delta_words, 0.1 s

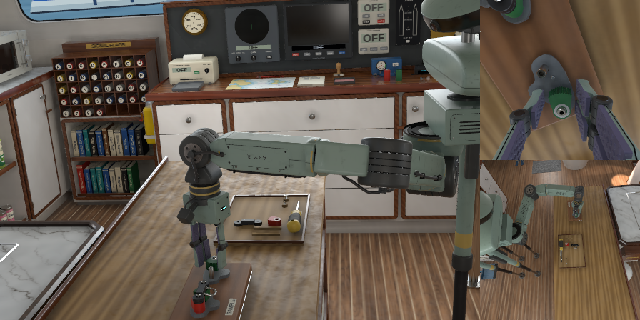R -104 619 1222, 1 100 0, -84 0 54, 37. Base. Camera 685, -2 31 95, 100 7 0

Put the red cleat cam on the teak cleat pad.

R right 2 up 17 away 4 cw 1 B500500500
